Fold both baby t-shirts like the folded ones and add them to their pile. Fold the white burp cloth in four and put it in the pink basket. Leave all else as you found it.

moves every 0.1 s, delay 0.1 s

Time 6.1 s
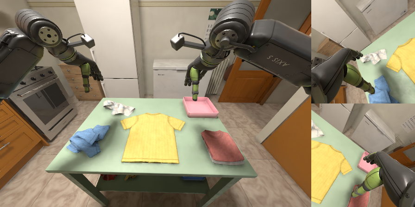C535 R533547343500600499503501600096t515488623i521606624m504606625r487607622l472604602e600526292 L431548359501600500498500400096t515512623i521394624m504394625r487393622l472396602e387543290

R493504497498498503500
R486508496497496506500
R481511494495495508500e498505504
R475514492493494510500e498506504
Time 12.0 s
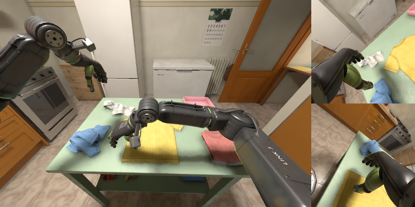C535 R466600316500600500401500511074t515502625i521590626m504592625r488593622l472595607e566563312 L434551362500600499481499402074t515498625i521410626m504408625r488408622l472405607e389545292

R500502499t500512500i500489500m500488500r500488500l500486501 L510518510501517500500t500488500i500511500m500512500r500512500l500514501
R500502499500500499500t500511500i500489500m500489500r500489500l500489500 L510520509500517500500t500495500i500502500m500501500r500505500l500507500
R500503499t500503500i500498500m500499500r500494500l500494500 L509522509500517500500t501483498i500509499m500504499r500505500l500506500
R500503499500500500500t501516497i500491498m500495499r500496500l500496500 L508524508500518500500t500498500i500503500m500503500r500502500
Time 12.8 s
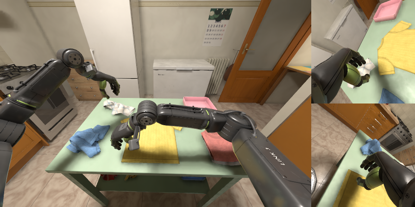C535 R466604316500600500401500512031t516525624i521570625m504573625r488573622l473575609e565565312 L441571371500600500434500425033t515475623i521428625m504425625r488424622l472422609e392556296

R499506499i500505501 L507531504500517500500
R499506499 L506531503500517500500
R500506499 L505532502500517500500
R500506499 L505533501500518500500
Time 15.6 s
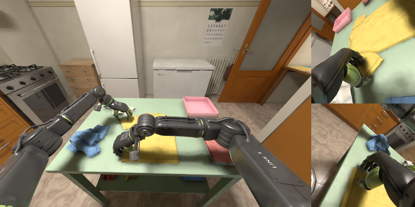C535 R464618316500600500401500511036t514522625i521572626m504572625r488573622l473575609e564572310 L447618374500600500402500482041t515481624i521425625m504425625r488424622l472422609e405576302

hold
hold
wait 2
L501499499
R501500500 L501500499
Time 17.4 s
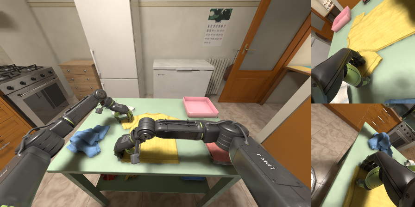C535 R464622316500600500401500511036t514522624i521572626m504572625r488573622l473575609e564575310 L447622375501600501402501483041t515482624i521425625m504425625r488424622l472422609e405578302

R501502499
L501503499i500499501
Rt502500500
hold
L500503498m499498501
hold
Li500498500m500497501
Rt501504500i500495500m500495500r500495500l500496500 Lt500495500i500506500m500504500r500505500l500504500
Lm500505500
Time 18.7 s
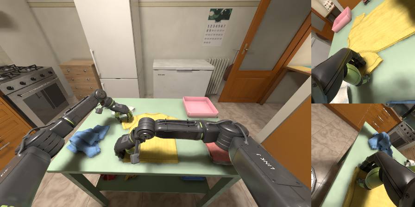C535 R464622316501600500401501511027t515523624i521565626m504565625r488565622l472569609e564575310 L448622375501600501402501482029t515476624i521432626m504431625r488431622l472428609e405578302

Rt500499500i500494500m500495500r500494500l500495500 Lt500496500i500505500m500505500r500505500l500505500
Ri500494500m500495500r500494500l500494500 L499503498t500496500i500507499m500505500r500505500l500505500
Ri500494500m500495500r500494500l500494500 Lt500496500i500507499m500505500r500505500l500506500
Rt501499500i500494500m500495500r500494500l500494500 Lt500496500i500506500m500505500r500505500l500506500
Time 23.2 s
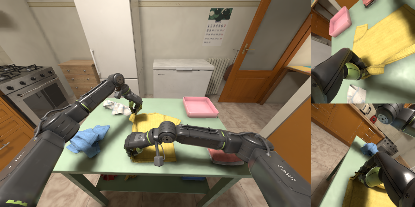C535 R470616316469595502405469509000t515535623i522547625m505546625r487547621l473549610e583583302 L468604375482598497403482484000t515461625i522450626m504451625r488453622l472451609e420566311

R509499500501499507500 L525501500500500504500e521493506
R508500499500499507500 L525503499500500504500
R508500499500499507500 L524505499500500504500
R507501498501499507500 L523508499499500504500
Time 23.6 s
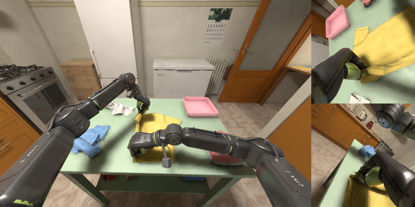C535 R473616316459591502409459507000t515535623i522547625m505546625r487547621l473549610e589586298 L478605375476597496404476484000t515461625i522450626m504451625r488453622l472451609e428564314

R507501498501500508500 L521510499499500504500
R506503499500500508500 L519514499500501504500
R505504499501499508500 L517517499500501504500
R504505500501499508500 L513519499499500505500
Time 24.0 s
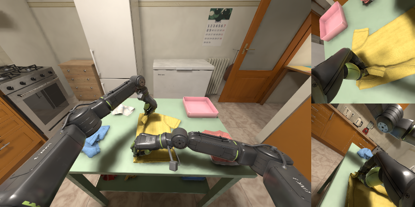C535 R476617316449586503414449506000t515535623i522547625m505546625r487547621l473549610e593589293 L487609375470595495406470485000t515461625i522450626m504451625r488453622l472451609e438564315

R504505499501500508500 L509520499499500505500
R503505499501500506500 L506517499500500504500
R501504499500500504500 L503512499
R499501500500500502500 L500506499500500501500
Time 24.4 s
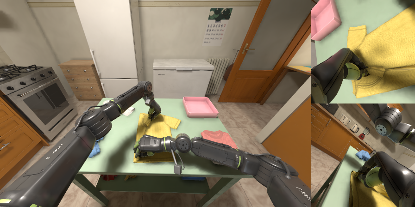C535 R477619316440580503420440505000t515535623i522547625m505546625r487547621l473549610e595596288 L492618375464593494408463486000t515461625i522450626m504451625r488453622l472451609e447566315

R499500499
hold
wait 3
R498499499
L499500498
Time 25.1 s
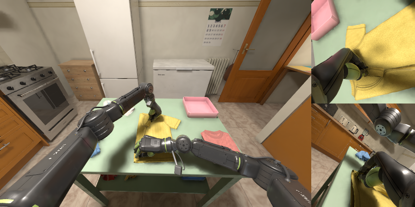C535 R477620316438579503421438505000t515535623i522547625m505546625r487547621l473549610e595598287 L492620375463593494408462486000t515461625i522449626m504451625r488453622l472451609e448567315

R498499499
hold
L499499499
hold
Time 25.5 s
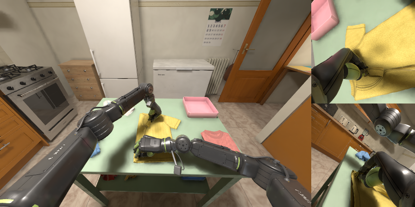C535 R477620316438579503421438505000t515535623i522547625m505546625r487547621l473549610e595598287 L492620375463593494408462486000t515461625i522449626m504451625r488453622l472451609e447567315

R500498499t505533484i497482491m500492495r500502500l499502500 Lt506461479i497522489m501509495r500498500l499498501
R501497499t503516494i499498498m499505499r499512501l498507501 L501498499t503482491i499505497m501496498r500492500l498491502
R502497499t501494500i500517501m499520500r499521501l498520501e502497501 L502497499t501509499i500486500m500481501r499482501l499481501
R502497499t501485502i500524501m500524501r499523500l500523500e502497501 L502497499t500519500i499480500m501479501r500480500l500479500
R502497499t501481502i499523499m501521500r501515499l501516499e502499500 L502498499t501523500i499480499m501481500l501486499
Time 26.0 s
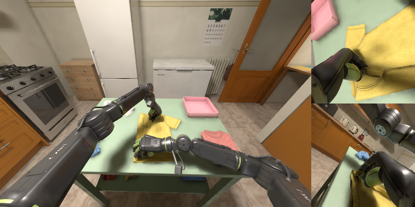C535 R477619316438579503421438505006t515536622i521556625m503558625r486561622l471561611e596597287 L492619375463593494408462486004t515461623i521443626m503441625r487441622l471438610e448567315

R501497498t500488501i499514499m501510500r501508499e501500499 L502498499t500515500m501491499r501491499l501492499
R502497499t500496500i500504500l501503499e501499499 L502498499t500505500i500496500r500494500l501495499
R502497499r500501500e502499499 L502497499r500496500
R503496499i500498500e502499500 L503496499t500499500
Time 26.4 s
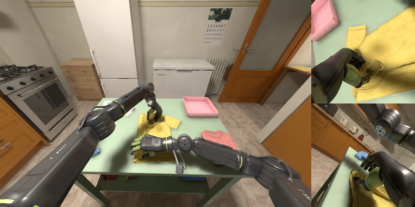C535 R478618316438579503421438505038t515521624i521574625m504573625r487573621l472573609e597596287 L493619376463593494408462486038t515480624i521427625m504427625r488428622l472426609e449566315

R504494499t500501500i500499500l500501500e503498499 L504494498t500499500i500501500m500500501
R507492500e506496498 L506491498
R510489500e508494497 L509486499
R512486499500500499500e510490499 L508484499500500499500
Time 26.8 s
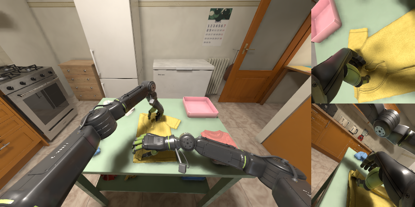C535 R481616316438579503421438505037t515521624i521573625m504573625r487573621l472575609e599595286 L496616375463593494408462486037t515479624i521428626m504427626r488427622l472425609e451565315

R512484499500500497500 L505482499501500497500e498488501
R511484499500501494500 L500483498501499494500e486493502
R509483500500502491500 L497482498502498492500
R509483500499502490500 L495483496502497490500
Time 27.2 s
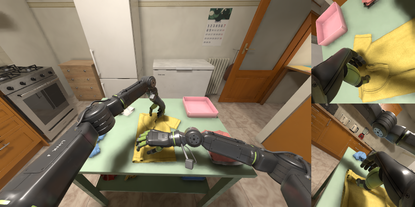C535 R486609317443582504418443506037t515521624i521573625m504573625r487573621l472575609e603588287 L498609375469595495406468485036t515479624i521428626m504427626r488427622l472425609e450561315

R509483499499502490500 L495483496502497490500
R509483499499502489500 L493483495502498490500
R509482499499502489500 L492483494502498490500
R507483500499502491500 L491485495501498491500
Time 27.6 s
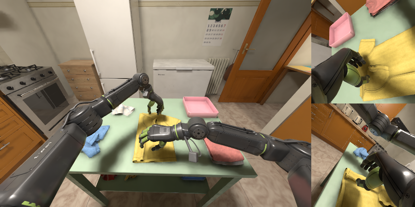C535 R491603317457590504410457509037t515521624i521573625m504573625r487573621l472575609e605577290 L496602374483598497403483480036t515479624i521428626m504427626r488427622l472425609e438562315

R505487499500502493500 L492489495501498494500
R503492499500501495500 L495493497501499496500
L498496498
hold
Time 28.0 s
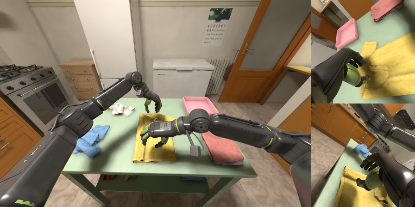C535 R494598317466594505407466512037t515521624i521573625m504573625r487573621l472575609e606570292 L494598373491600498403491478036t515479624i521428626m504427626r488427622l472425609e430564314

R500499499
hold
R504499500t500503500i500498500r500499500l500499500 L497499497t500497500i500503500m500502500r500501500l500502500
R513498501500500498500t500509499i500495499m500498500 L494499494t501491499i500506499m500503499
R524498504500501497500t500504500i500498500m500499500 L490498490500500499500t500496499i500503499m500502499
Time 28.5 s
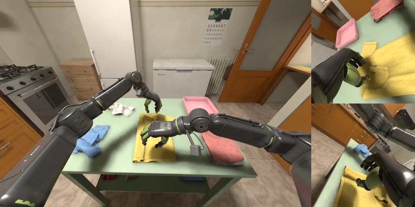C535 R495598317466594504407466512036t516522624i521572625m504573625r487573621l472575609e606569292 L494598373491600498403491478035t515479624i521428626m504428626r488427622l472425609e429564314

R534498507499501495500t499498500i500501500e520490483 L488497485500500498500t500501500i500499500r500501500
R540498511499501494500 L488498481500500497500
R541497515499501494500i500501500 L490498479501500497500m500499501
R540498519499501493500 L492499476501500497500
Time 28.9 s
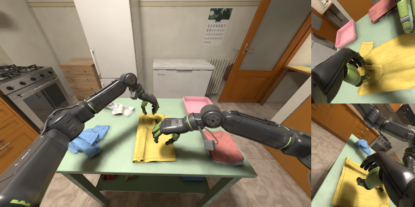C535 R509598320472596504405472513033t515524624i521571625m504572625r487572621l472574609e613566285 L489598367494600499403494478031t515476624i521430625m504430625r488429622l472427609e421567311

R537499522499501493500 L494499474500500497500
R534499526499501493500 L497499470500500497500e478505489
R531499530499501492500 L500499465500500497500
R526500534499501492500 L504500462500501498500
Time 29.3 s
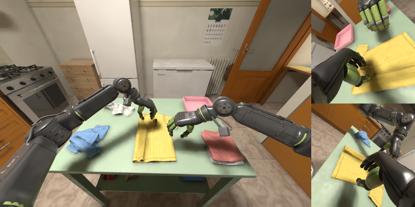C535 R525598330481598503403481515034t515522624i521571625m504572625r487572621l472574609e617565281 L487598356498600500402498478033t515477624i521430625m504429626r488429622l472427609e410570307

R520502538499501493500 L509502461500503499500
R516504541499501494500 L515504462499504500500
R512506542499501494500e480496521 L520506463499503500500
R510507541500501494500 L524508463500503500500
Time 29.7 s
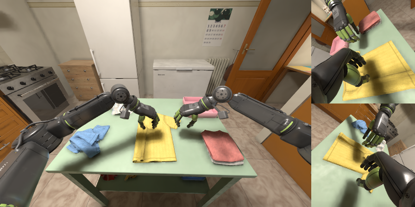C535 R535599346491600501402491516034t515522624i521571625m504572625r487572621l472574609e612564288 L491599340500600500402500481033t515477624i521430625m504429626r488429622l472427609e405573304

R507509540500501494500 L526509464500503500500
R504512537500501495500 L527512467500504500500
R500517534 L529517470500504499500
R498523528500500498500 L529522475500503499500e519512505
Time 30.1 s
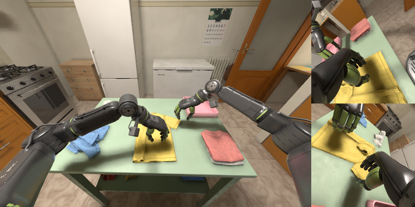C535 R539603364498600500402498517034t515522624i521571625m504572625r487572621l472574609e600563298 L502603325499600500401499486033t515477624i521430625m504429626r488429622l472427609e409576305

R498527521 L528527480500503500500
R498526515 L525526485500503500500
R498522510 L519521490
R498513505 L512513495500501500500
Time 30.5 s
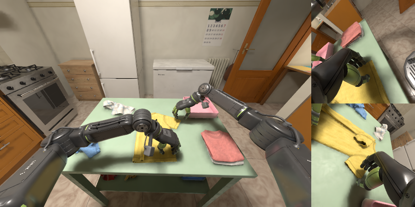C535 R538614373500600499401500517034t515522624i521571625m504572625r487572621l472574609e590567303 L514614317500600500400500491033t515477624i521430625m504429626r488429622l472427609e418582306

R498505501
L500500499
hold
hold
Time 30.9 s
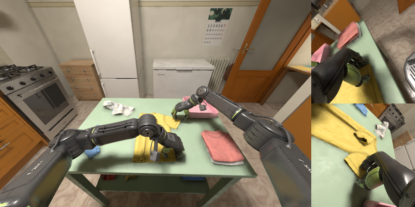C535 R538618375500600499401500517034t515522624i521571625m504572625r487572621l472574609e588569304 L518618315499600500400499491033t515477624i521430625m504429626r488429622l472427609e421584307

R498501499501501500500 L499502500
R496505499 L500506502500501499500
R495507499 L500508502
R497505499 L499505501
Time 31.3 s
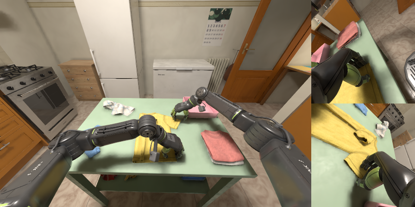C535 R537620375500600500402500518034t515522624i521571625m504572625r487572621l472574609e588569304 L518620316500600500400500492033t515477624i521430625m504429626r488429622l472427609e420585306

R499502499 L499503499
R500501499 L500502499
R499502499 L500502499
R499502499 L500502499
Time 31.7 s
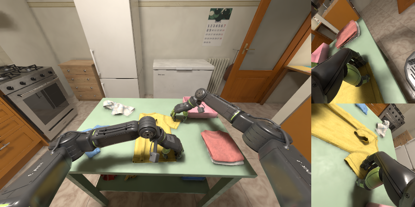C535 R537621375500600500402500518034t515522624i521571625m504572625r487572621l472574609e587570304 L518622316500600500400500492033t515477624i521430625m504429626r488429622l472427609e420586306

R499502499 L499502499
R499502499 L499502499
R500502499
R500502499 Lt500500501
Ri500501501m499500501
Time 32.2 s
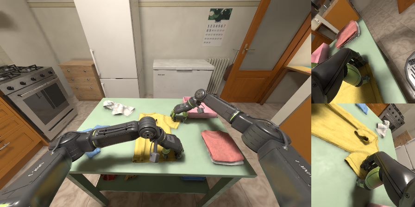C535 R536622376499600501402499518034t515522624i521570625m504571625r487572621l472574609e587571304 L518622317500600500400500492033t515477624i521430625m504429625r488429622l472427609e420586306

Lm499500500
hold
Ri500502500m500501501
Ri500503500
Rt500504500i500495500m500495500r500496500l500495500 Lt500494500i500505500m501505500r500505500l500505500
Ri500496500m500495500
Rt500504500i500495500m500495500r500495500l500495500 Lt500494500i500505500m500505500r500505500l500505500
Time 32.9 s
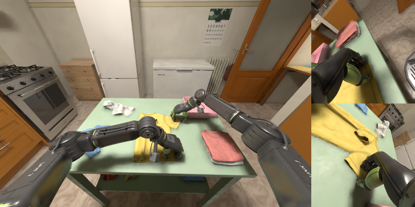C535 R536622376499600501402499518030t515524624i521569625m504569625r487570621l472571609e587571305 L518622317500600500400500492029t515476625i521432626m504431625r488431622l472429609e421586306

Rt500504500i500495500m500495500r500495500l500495500 L500502499t500493499i500505500m500505500r500505500l500505500
Ri500495500m500495500l500495500 Lt500493499i500505500m500505500r500505500l500505500
Rt500503500i500495500m500495500r500495500l500495500 Li500505500m500505500r500505500l500505500
Rt500503500i500495500m500495500r500495500l500494500 Lt501495500i500506500m500505500r500506500l500505500
